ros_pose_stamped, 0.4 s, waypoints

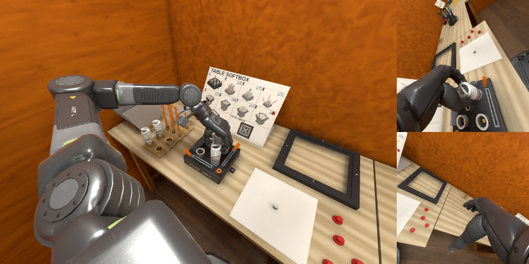R 393 -257 1212, 0 0 -100, 100 0 0, 96, tips 15 -12 123, 21 106 124, 4 106 125, -13 107 122, -28 104 102. L 373 299 952, 1 1 -100, -44 90 0, 34, tips 15 -21 124, 23 -71 126, 6 -69 125, -10 -41 57, -22 -41 52. Base. Head 46 42. Camera 66 60 1397, 49 53 -69, 72 -69 -3
right_pose: {position: {x: 0.3925, y: -0.2571, z: 1.2116}, orientation: {x: -0.707, y: -0.707, z: 0.001, w: 0.003}}
right_gripper: {position: 0.0960}
right_thumb: {thumb_x: 0.0149, thumb_y: -0.0120, thumb_z: 0.1231}
right_index: {index_x: 0.0211, index_y: 0.1056, index_z: 0.1242}
right_middle: {middle_x: 0.0039, middle_y: 0.1063, middle_z: 0.1253}
right_ring: {ring_x: -0.0126, ring_y: 0.1067, ring_z: 0.1216}
right_little: {little_x: -0.0281, little_y: 0.1044, little_z: 0.1022}
left_pose: {position: {x: 0.3728, y: 0.2988, z: 0.9522}, orientation: {x: -0.225, y: 0.974, z: 0.002, w: 0.004}}
left_gripper: {position: 0.0344}
left_thumb: {thumb_x: 0.0153, thumb_y: -0.0208, thumb_z: 0.1241}
left_index: {index_x: 0.0235, index_y: -0.0708, index_z: 0.1258}
left_middle: {middle_x: 0.0058, middle_y: -0.0695, middle_z: 0.1250}
left_ring: {ring_x: -0.0098, ring_y: -0.0413, ring_z: 0.0568}
left_little: {little_x: -0.0215, little_y: -0.0412, little_z: 0.0517}
base: {forward: 0.0000, left: 0.0000, turn_left: 0.000}
head: {pan: 0.810, tilt: 0.740}

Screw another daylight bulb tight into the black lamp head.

right_pose: {position: {x: 0.3925, y: -0.2571, z: 1.2119}, orientation: {x: -0.707, y: -0.707, z: 0.000, w: 0.002}}
left_pose: {position: {x: 0.3704, y: 0.2987, z: 0.9522}, orientation: {x: 0.212, y: 0.977, z: 0.001, w: 0.000}}
left_gripper: {position: 0.0195}
left_thumb: {thumb_x: 0.0171, thumb_y: -0.0348, thumb_z: 0.1211}
left_index: {index_x: 0.0223, index_y: -0.0582, index_z: 0.1227}
left_middle: {middle_x: 0.0058, middle_y: -0.0605, middle_z: 0.1221}
left_ring: {ring_x: -0.0102, ring_y: -0.0426, ring_z: 0.0561}
left_little: {little_x: -0.0213, little_y: -0.0416, little_z: 0.0508}
base: {forward: -0.0001, left: 0.0002, turn_left: 0.000}
